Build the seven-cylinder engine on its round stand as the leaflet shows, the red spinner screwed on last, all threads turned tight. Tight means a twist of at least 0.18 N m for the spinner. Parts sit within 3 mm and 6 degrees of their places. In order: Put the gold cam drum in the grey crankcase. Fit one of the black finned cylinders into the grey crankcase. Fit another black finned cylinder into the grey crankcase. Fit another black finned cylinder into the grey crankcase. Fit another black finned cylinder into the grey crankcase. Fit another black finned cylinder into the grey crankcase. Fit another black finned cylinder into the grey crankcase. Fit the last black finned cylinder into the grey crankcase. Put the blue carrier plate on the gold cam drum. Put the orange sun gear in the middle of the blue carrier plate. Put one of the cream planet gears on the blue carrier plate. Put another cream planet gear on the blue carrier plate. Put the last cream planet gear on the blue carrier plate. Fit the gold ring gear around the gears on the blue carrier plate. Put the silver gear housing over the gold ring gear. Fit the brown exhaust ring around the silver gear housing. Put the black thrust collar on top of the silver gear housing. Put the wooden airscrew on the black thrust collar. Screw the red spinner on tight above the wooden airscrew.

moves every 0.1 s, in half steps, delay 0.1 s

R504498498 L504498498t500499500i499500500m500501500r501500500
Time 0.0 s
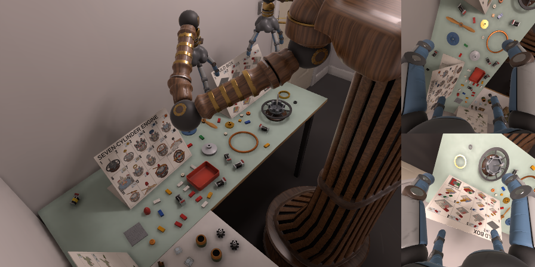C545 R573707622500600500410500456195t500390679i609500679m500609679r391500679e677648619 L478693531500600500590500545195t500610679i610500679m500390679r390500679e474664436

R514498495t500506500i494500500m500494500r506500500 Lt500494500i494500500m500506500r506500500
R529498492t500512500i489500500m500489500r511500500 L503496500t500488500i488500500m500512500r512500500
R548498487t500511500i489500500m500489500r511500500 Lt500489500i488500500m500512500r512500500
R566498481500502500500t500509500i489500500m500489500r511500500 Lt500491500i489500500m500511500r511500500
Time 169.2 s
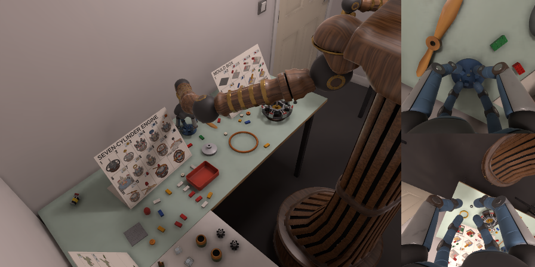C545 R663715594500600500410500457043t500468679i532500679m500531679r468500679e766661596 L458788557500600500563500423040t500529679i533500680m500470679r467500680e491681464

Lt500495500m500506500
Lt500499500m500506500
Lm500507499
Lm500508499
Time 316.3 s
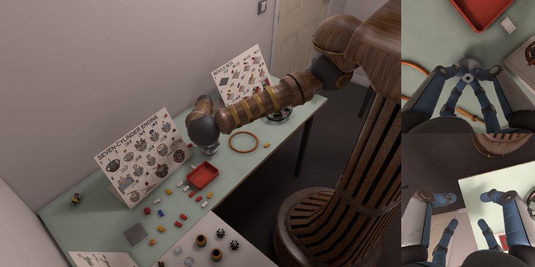C545 R657763614500600500403500524083t500449678i552500679m500551678r448500679e759688591 L487783514500600500429500429022t500522678i522499679m499480678r480500679e489667420

L503464500
L506454502500502500500
L521444512500506500500
L540438524500508500500e488466519
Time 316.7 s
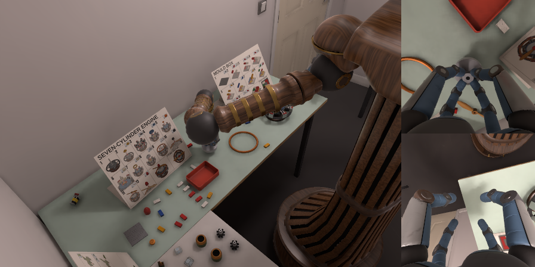C545 R657763614500600500403500524083t500449678i552500679m500551678r448500679e759688591 L488775514500600500428500430022t500522678i522499679m499480678r480500679e488664419

L566438539500512500500e485470539
L586442552500516500500i479502489e484480553
L596450560500518500500e483486570
L600458561498520499500
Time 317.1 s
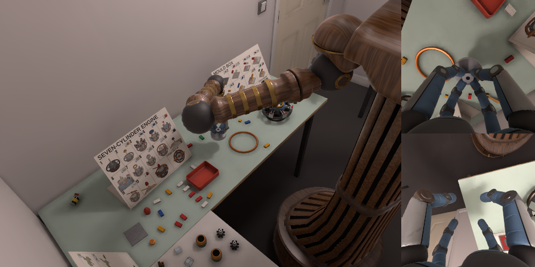C545 R657763614500600500403500524083t500449678i552500679m500551678r448500679e759688591 L506761526499600500421500439022t500522678i522500679m500480678r480500679e484656429

L603460563500522497500
L603462563501524498500
L601462562500524500500e495494603
L601462562500524500500e500492610
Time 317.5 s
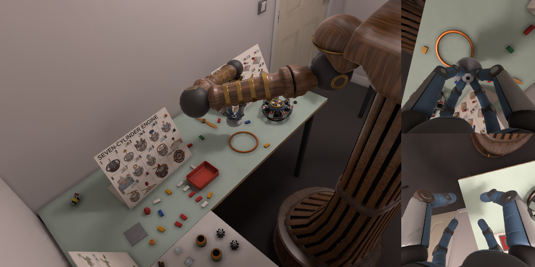C545 R657763614500600500403500524083t500449678i552500679m500551678r448500679e759688591 L525754538500600500412500452022t500522678i522500679m500480678r480500679e483656444

L600462563500524500500m503518490r518500490e506494612
L601462562501524498500e515496614
L601462562501524498500e523494617
L601462562501524498500e530494617
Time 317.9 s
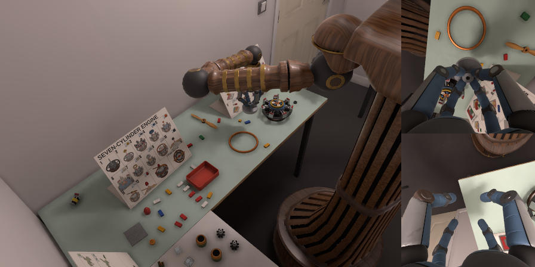C545 R657763614500600500403500524083t500449678i552500679m500551678r448500679e759688591 L548745552499600500405500469022t500522678i522500679m500480678r481500679e484654468

L601462562500522500500e535492617
L600462561500520500500e542490615
L594470558501518498500e548492607
L590478553501516498500
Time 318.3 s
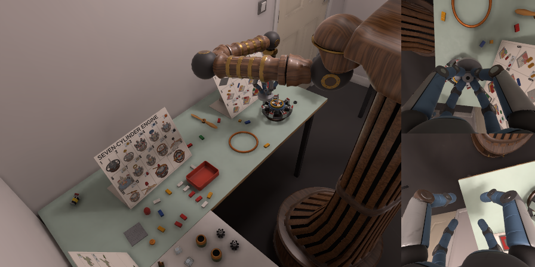C545 R657763614500600500403500524083t500449678i552500679m500551678r448500679e759688590 L570737566499600500401499485022t500522678i522500679m500480678r481500679e492652495

L578490546501514498500
L564504538501510498500
L541522525501506498500
L523534513501504498500
